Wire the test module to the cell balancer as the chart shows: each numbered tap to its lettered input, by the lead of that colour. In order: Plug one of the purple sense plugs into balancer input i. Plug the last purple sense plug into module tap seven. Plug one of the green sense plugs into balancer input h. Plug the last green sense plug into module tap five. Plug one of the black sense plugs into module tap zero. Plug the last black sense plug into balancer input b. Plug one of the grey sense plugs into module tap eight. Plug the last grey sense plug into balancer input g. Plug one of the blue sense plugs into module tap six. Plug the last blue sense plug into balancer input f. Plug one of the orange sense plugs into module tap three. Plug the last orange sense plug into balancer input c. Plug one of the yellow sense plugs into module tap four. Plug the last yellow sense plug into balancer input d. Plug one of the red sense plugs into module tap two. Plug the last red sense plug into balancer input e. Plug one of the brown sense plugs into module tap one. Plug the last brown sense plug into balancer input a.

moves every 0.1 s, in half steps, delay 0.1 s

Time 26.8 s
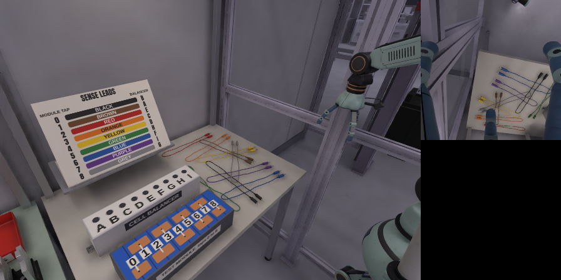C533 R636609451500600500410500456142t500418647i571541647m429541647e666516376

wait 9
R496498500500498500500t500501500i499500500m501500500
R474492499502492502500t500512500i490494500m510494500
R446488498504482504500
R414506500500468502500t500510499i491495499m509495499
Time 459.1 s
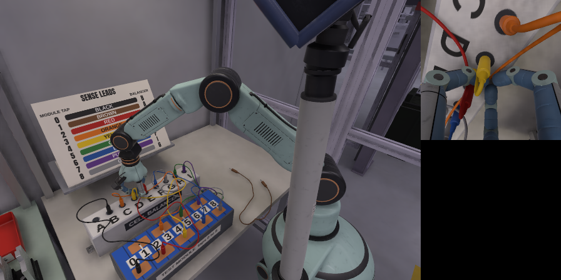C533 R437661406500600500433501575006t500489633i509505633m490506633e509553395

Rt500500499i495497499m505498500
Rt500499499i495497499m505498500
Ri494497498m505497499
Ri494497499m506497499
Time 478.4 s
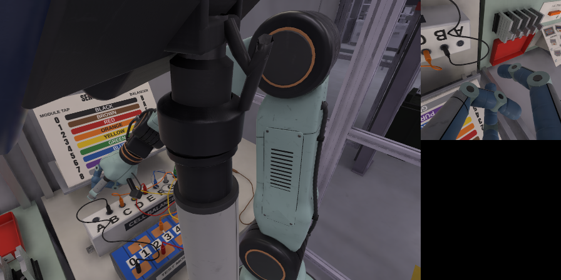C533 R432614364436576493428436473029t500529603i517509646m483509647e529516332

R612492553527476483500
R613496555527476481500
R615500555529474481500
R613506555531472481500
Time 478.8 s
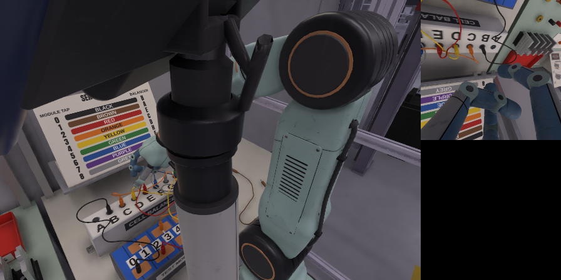C533 R457613376446584498428453449029t500529603i517509646m483509647e538516322

R610510553531472481500
R612514553531472479500
R615516555533470479500
R613518555535470478500
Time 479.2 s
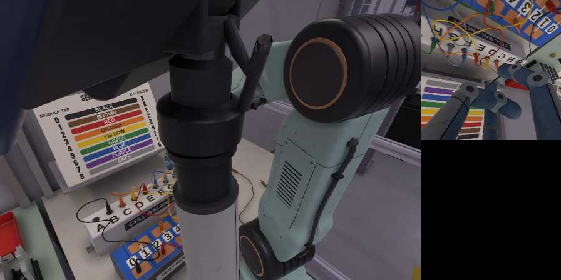C533 R482615388457590508437476426029t500529603i517509646m483509647e538516313

R613522555535470478500
R610526553535470478500
R610530553535470478500
R610534553533470479500
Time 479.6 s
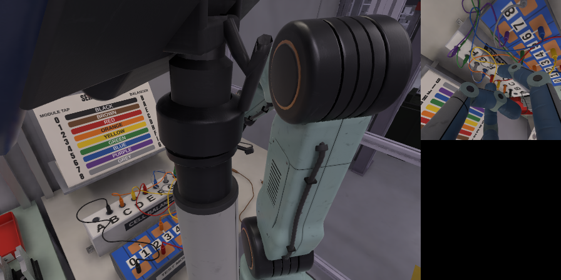C533 R506620399467592522454505411029t500529603i517509646m483509647e532517311

R612538553533470479500
R608542553533472479500
R606544553533472479500
R606550551533472481500
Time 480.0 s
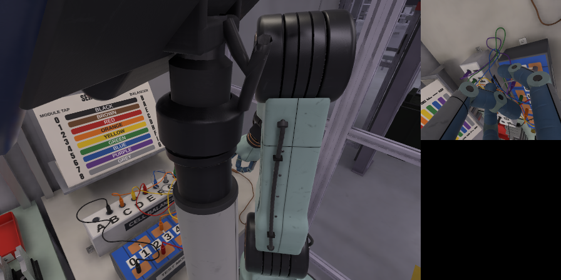C533 R530627411473589537478532408029t500529603i517509646m483509647e527516322

R606558551533474481500
R602564552531476481500
R598570550529476481500
R594580548529478483500
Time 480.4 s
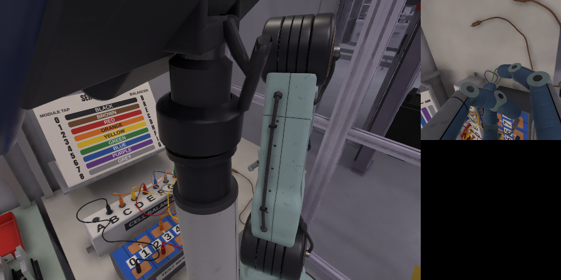C533 R552640422475582551502553415029t500529603i517509646m483509647e535518345

R586588546527480483500
R570598539523480485500
R553606532521482487500
R535598522518488489500
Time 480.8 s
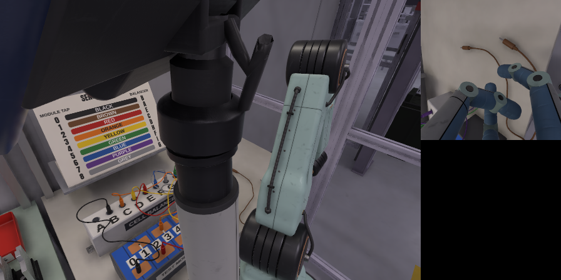C533 R568659431473575560521566428029t500529603i517509646m483509647e555530370

R519576513512494491500
R506542504
R500514500
hold
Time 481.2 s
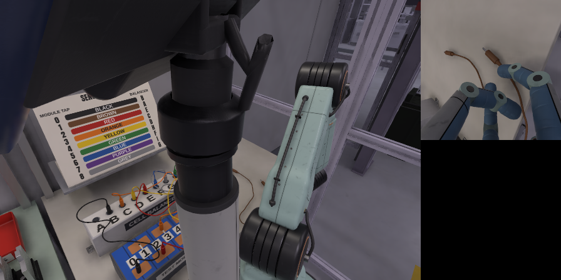C533 R572672434474572564527570433029t500529603i517509646m483509647e567543383

R500502500
hold
hold
R496504510
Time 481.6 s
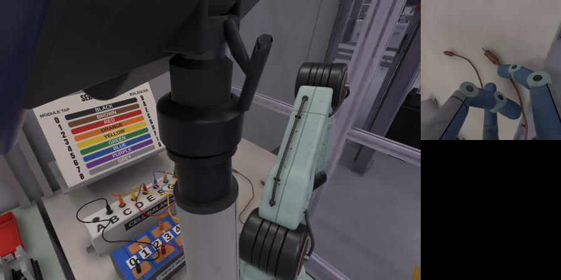C533 R572672434474572564527569433029t500529603i517509646m483509647e567544383

R495508520
R493514528
R491520532
R491526530
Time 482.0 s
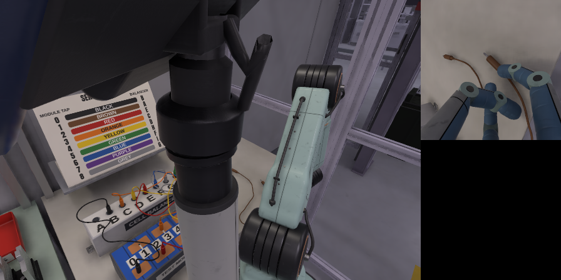C533 R571675439474572564527569433029t500529603i517509646m483509647e566546386

R493530524
R495528516
R498522508
R500512504500500500500
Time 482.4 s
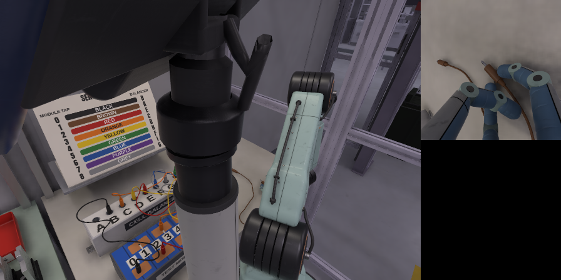C533 R569681443474572564527569433029t500529603i517509646m483509647e566551391

R500506500i500502501
Ri501504502m500504501
Ri502506503m500507502
Ri491499501m510500501
Ri484494492m515495493
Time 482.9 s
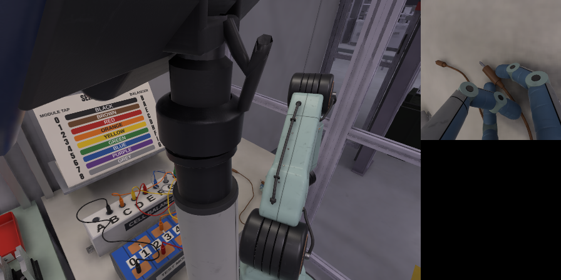C533 R569681444474572564527570433027t500529603i515507646m484507646e567552392

hold
Ri489498493m509499495
Ri490501495m509502496
hold
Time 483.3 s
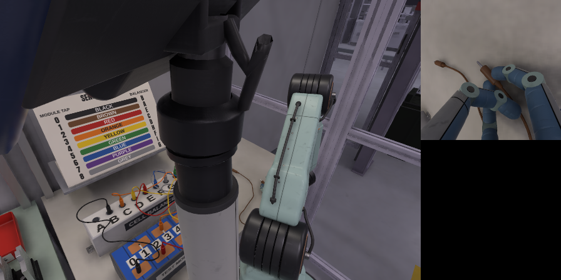C533 R569682444474572564527569433020t500529603i511504644m487504645e567553392

Rt500499498m509501496
hold
hold
hold
R498468500504500498500
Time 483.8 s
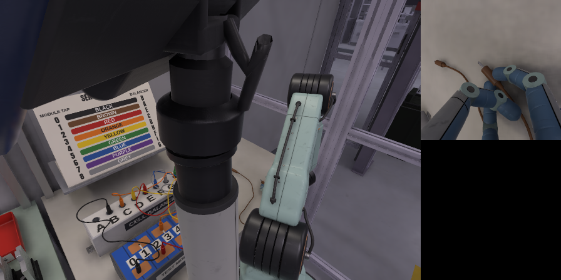C533 R569682444474572564527569433020t500528601i511505644m487506645e567553392

R494434500508500498500
R486412501506508502500
R478406501500520510500
R470410499495532522500
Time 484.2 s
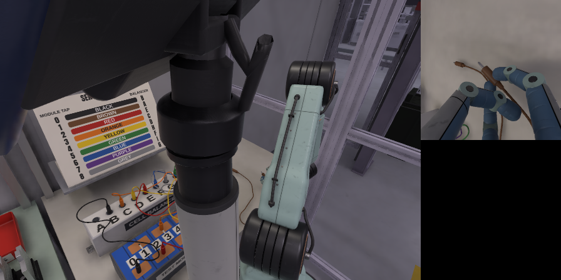C533 R567667444477569568524572435020t500528601i511505644m487506645e562544385

R470424497489542532500
R470436497487544535500
R468444497488544537500
R464448496490544536500
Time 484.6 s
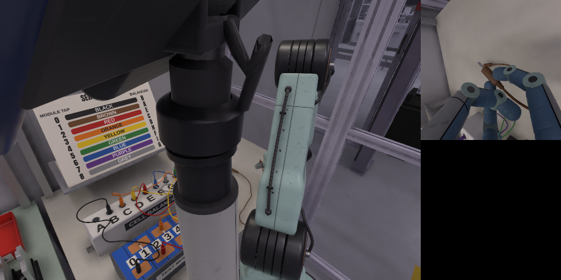C533 R561651443482570569486568428020t500528601i511505644m487506645e549530372

R464452494490544536500
R466456491490544536500
R466460491490544538500
R464464490492544538500
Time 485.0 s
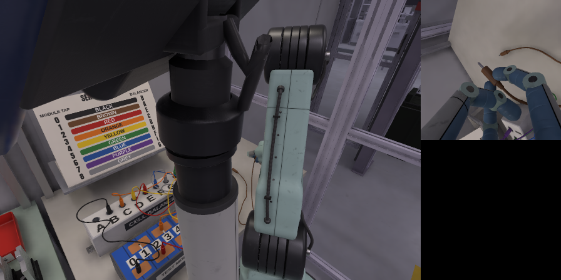C533 R553641442486570570444553436020t500528601i511505644m487506645e540523360

R464466490492544538500
R463468488492544540500
R465470487492542538500
R463472488492542538500
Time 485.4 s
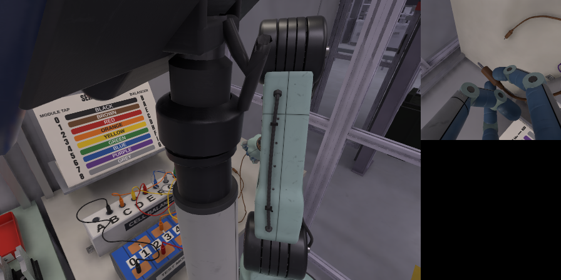C533 R545633439489571570414529457020t500527601i511505644m487506645e533519349

R461472488492542538500
R457472484491538524500
R451472480488530507500
R447472478483518481500
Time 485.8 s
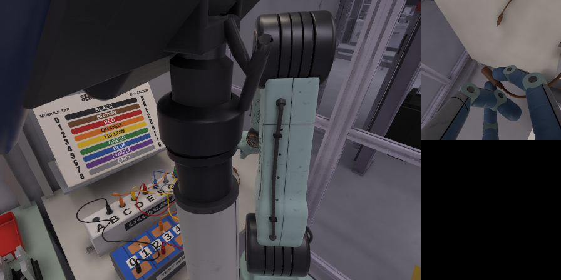C533 R537627436495573568401507485020t500528601i511505644m487506645e530517338

R449474478480506463500
R451478478485514477500
R455484480494530502500
R461486480503540520500
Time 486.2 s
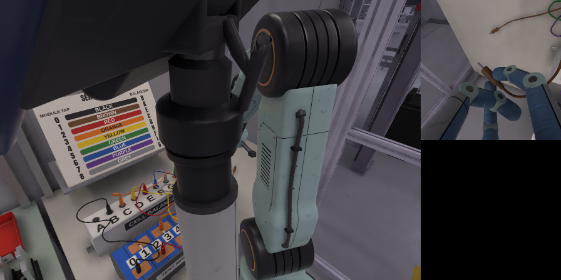C533 R527621431515579559402521496020t500528601i511505644m487507645e530516329

R463486480507546528500
R463488480507548532500
R463490478507548534500
R463490478509546532500
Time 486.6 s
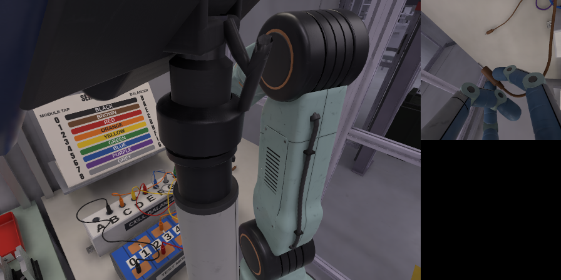C533 R518618426519580558405500531020t500528601i511505644m487507645e531516326

R463490478509546532500
R463490476509548532500
R463490476509550532500
R461492474509550532500
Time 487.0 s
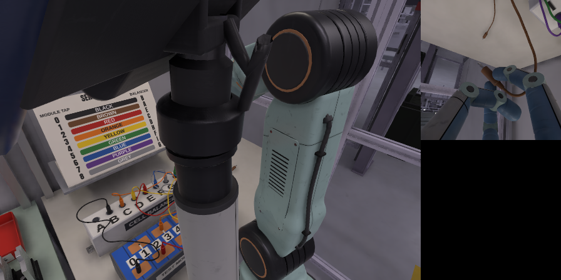C533 R510616421521580557425476561020t500528601i511505644m487507645e533516325

R461494474509548532500
R463494472509548532500
R461494470509550532500
R461496470511550530500
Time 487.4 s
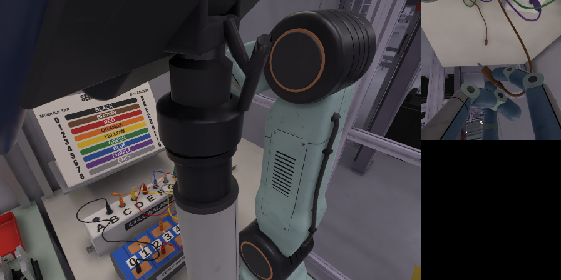C533 R502614415523580555460456580020t500527601i511505644m487507645e534516326

R459498468511548528500
R458498466511550528500
R458500464513550527500
R456502462515550527500
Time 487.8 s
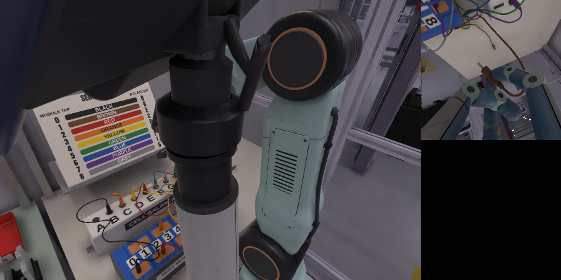C533 R493614408527580554501444583020t500528601i511505644m487507645e533516328

R452502458515550527500
R452504454515550525500
R450506452517550525500
R446512446521550525500
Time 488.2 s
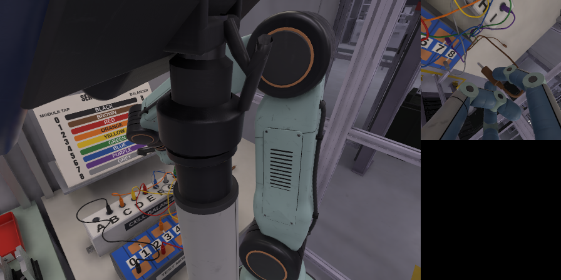C533 R483614398531579553542438567020t500528601i511505644m487507645e529517332

R443516438521546523500
R437522425517530515500
R430528415512510507500
R430538409504488498500
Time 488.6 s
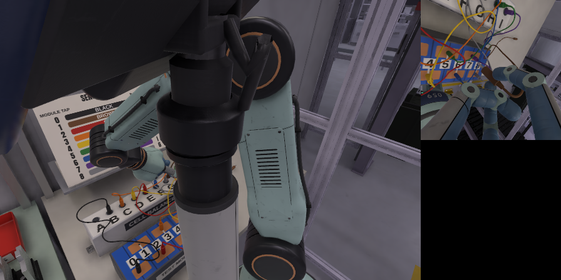C533 R469618384535575556566438542020t500528601i511505644m487507645e517519335

R434548407496472490500
R442560408493468484500
R448572412495470480500
R459588424497474478500
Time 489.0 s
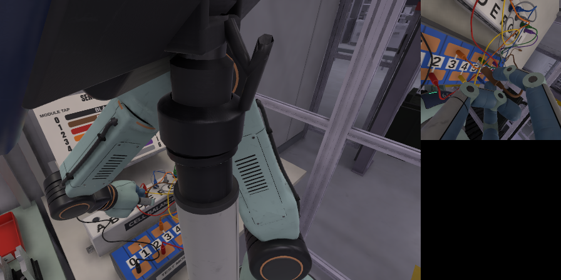C533 R456629364531573561551433554020t500528601i511505644m487507645e502523332

R469600435499478476500
R480592459499486476500
R491572480499494482500
R498540494498498492500
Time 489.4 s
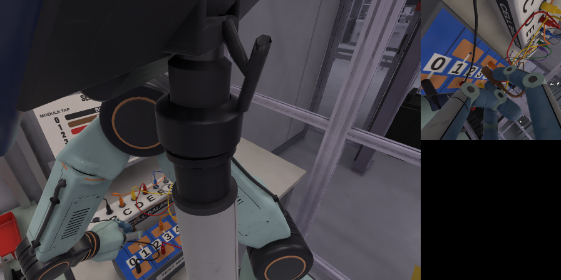C533 R449648352535567566531426559020t500527601i511505644m487507645e480535324

R502512500498498498500
R502500500
hold
hold
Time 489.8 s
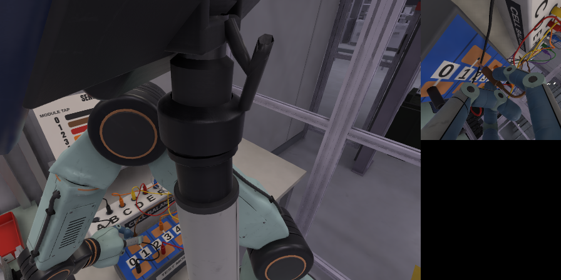C533 R450651352536567565529425560020t500528601i511505644m487507645e475539324

hold
hold
R496504504
R492508506
R492508506
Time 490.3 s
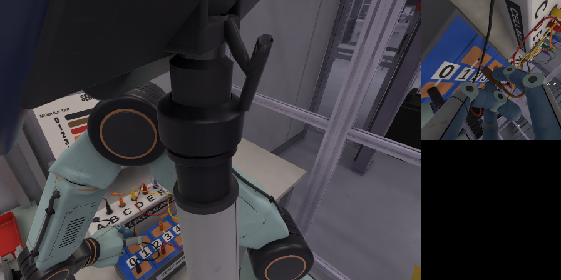C533 R449652352536567565529426560020t500528601i511505644m487507645e475539324

R496506506
R501502512
R501500516
R501500520
